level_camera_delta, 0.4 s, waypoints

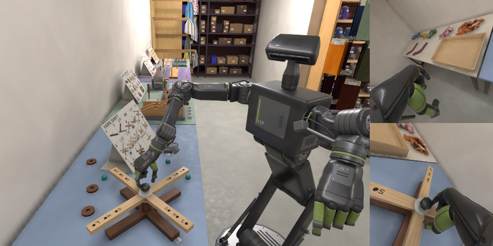R -148 629 782, 0 100 -1, -82 0 -57, 27, tips 15 19 124, 14 78 126, 6 43 74, -10 40 66, -21 39 59. L 291 399 372, 0 100 0, 57 0 82, 38, tips 15 -11 114, 15 -83 115, 6 -43 74, -10 -40 66, -21 -39 59. Base. Camera 772, 1 42 91, 100 -1 0

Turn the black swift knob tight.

R483500472500498500498t500501500i501496499m500500500r500500500l500500500 L501501498500500500501t500500500i500500500m500500499r500501500l500500500 B500500500
